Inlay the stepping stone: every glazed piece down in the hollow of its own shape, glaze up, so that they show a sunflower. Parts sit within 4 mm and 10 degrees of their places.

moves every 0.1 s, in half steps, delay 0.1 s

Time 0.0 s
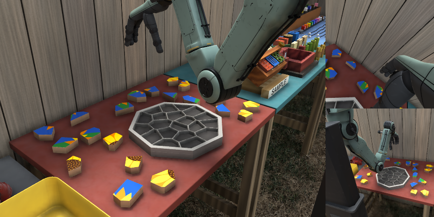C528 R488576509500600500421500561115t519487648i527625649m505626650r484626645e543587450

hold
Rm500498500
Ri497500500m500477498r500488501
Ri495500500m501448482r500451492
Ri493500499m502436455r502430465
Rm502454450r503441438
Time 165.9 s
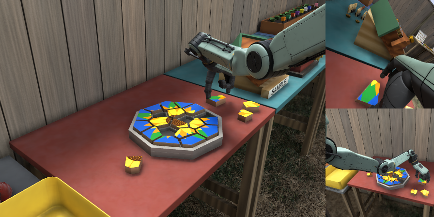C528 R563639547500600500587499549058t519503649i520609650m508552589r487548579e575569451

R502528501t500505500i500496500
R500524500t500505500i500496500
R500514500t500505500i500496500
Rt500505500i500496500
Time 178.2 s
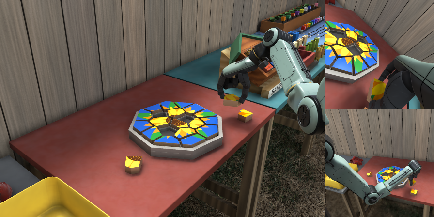C528 R567628513500600500415500552036t520517649i520592650m508554576r486552567e605597423

R403498436499540502500
R405498437500540500500
R407500441500538500500
R409502442499538502500
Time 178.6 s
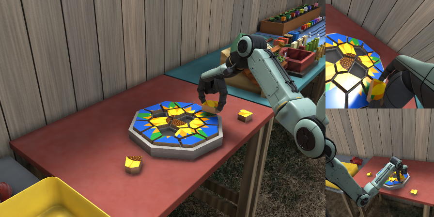C528 R545628499501600500435501576036t520517649i520592650m508554576r486552567e599602407

R408504439501538503500
R408504439502536501500
R408504439500536500500
R411504443499538502500
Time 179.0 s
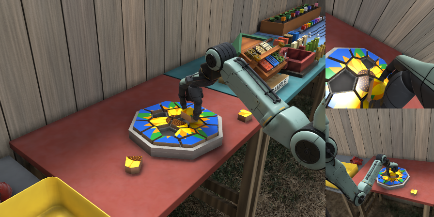C528 R525629486501600501459500591036t520517649i520592650m508554576r486552567e594603399

R421506449499534502500
R433504457499528502500
R458502473499518502500
R480500487
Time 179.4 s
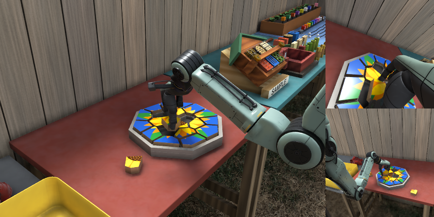C528 R508630476500600500482500598036t520517649i520592650m508554576r486552567e585601398

R494500494498502499500
hold
hold
hold
R501504503
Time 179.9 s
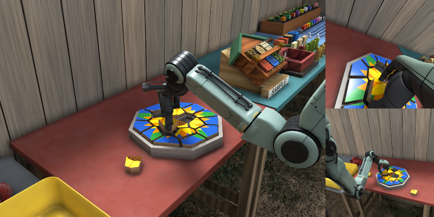C528 R507630475500600500484500599036t520517649i520592650m508554576r486552567e582601399

R500510504
R501516503500502500500
R502518501
R500516500
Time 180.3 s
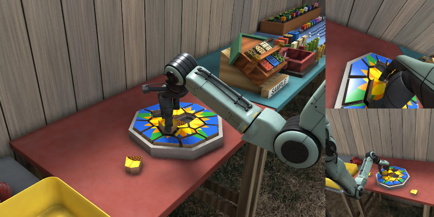C528 R507632475500600500485500599036t520517649i520592650m508554576r486552567e583601399

R500512500
hold
hold
hold
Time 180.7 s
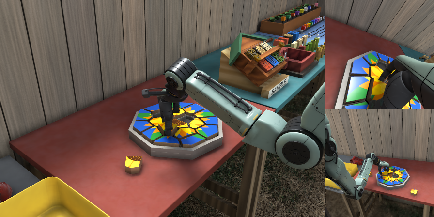C528 R507635475500600500485500599036t520517649i520592650m508554576r486552567e583601398

R500502500t500509499i501491499
Rt501500500i500499500
Rt500499500i500501500
R500500500
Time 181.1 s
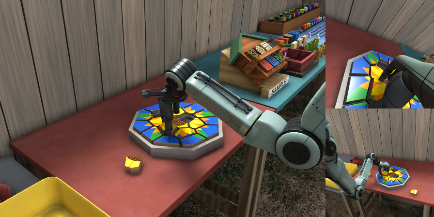C528 R507636475500600500485500599038t520516649i520592650m508554576r486552567e583601398

Rt499500500i500501500
Rt500498500i500503500m500499503r500499502
R500496500t500495500i500507500m500499505r500498505
R496492495502500501500t500495500i500508500m500499508r500499506
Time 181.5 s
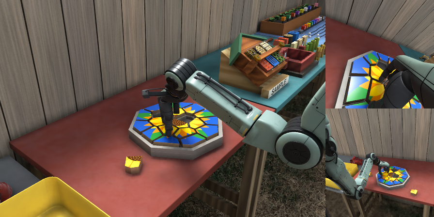C528 R507636475500600500485500599040t520515649i520595650m508553578r486551569e583601398

R485486479m500500507r500499506
R475484458m500500507r500499506
R455484433500498500500m500500505r500498505
R441488415r500499504
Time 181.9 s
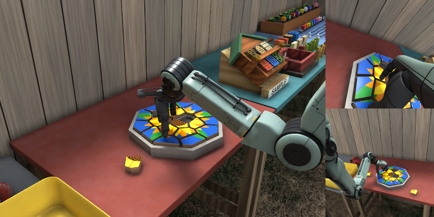C528 R503632469500600501485499599047t520511649i520601650m508552587r486550577e582601397

R435496404r500499502
R432506402m500500501
R438520411497498501500
R449532424
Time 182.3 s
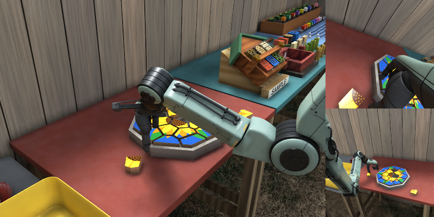C528 R488633448500600501484499599047t520510649i520601650m508552589r486548580e576600392

R466530452
R483522478
R495512492
R501504498
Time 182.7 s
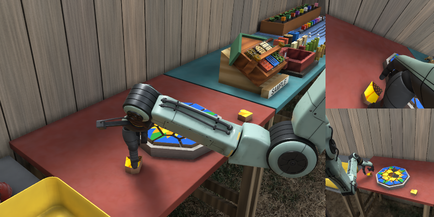C528 R482638439500600500484500599047t520510649i520602650m508552590r486548580e573599389

hold
hold
R500512500t500502500i500498500
R502522501500502500500t500505500i500495500
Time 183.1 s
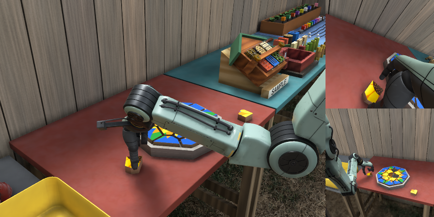C528 R482639439499600500484500599047t520510649i520601650m508552590r486548580e573599389

R502526501
R500522500t500505500i500495500
R500514500t500504500i500495500
Rt500504500i500495500
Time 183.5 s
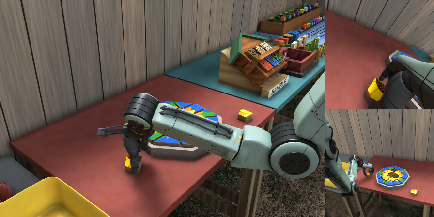C528 R482644439500600500484500599039t520516649i520596650m508552590r486548580e574599389

Rt500504500i500495500
Rt500504500i500495500
Rt500504500i500495500
Rt500502500i500498500
Rt501509499i501492499m500500498r500500498
Rt501516497i501485497m500499496r500500496
Rt501518497i502483497
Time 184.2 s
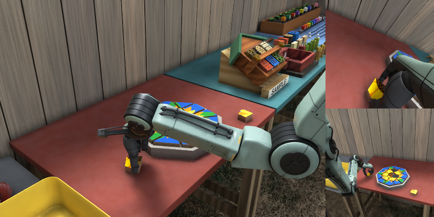C528 R482644439500600500484500599032t519520649i520590650m508552589r486548579e574599389

Rt501519497i502481497m500500496r500500496
Rm500500496r500500497
R500498500m500500496r500500497
R500492500m500500496r500501497
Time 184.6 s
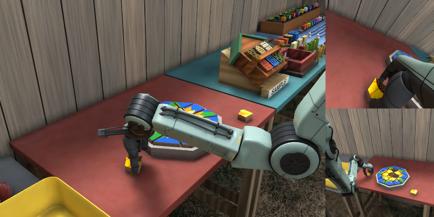C528 R482644439500600500484500599030t520521649i520589650m508552584r486548574e574599389

R500482500
R501460503500496500500m500500496r500501497
R505440508501492498500
R514440519501480498500m500501497r500501497
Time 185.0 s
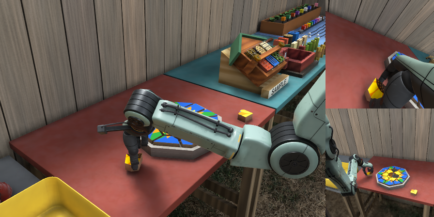C528 R482640439500600500483500599030t520521649i519589650m508552579r486549571e573599389

R522454528500466500500
R528472537500456500500
R534486543500450500500i503482496m500501499r500502499
R535492546500446500500
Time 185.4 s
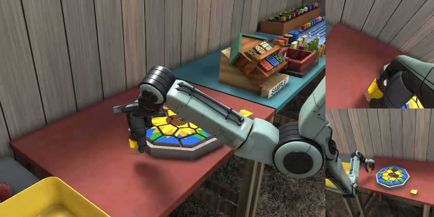C528 R486630445500600501460500592030t520521649i519589650m508553576r486550568e579601391

R533494545500446500500
R533496545500446500500
R533496545500446500500
R533496545500446500500
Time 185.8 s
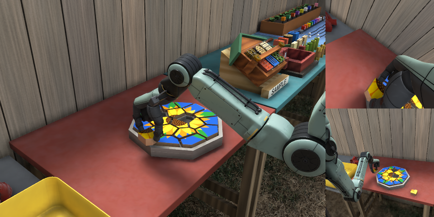C528 R494629455500600500427500568031t520521649i520589650m508554576r486552567e586603394

R533496545500446500500
R535498546500446500500
R535500546500446500500
R533498545500446500500
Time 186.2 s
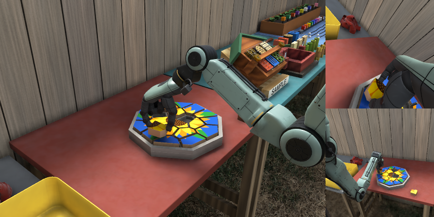C528 R501628465500600500405500532031t520521649i520589650m508554576r486552567e588601402

R533500545500446500500
R533500545500446500500
R533500545500446500500
R533502545499448497500
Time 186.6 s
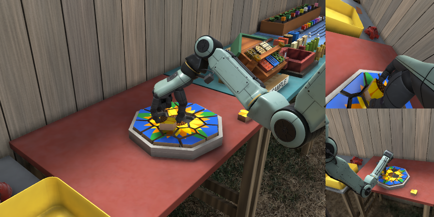C528 R509628475499600500400499491031t519521649i520589650m508554576r486552567e585597415

R533504545499448497500
R533504545500446500500
R532504547500446500500
R532504547501446498500
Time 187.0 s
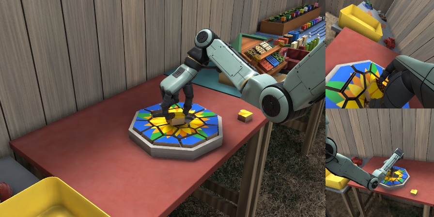C528 R516629484499600500413499451031t519521649i520589650m508554576r486552567e581589430

R531502544501448498500
R530502538501454498500
R525502532500460500500
R515500521500474500500
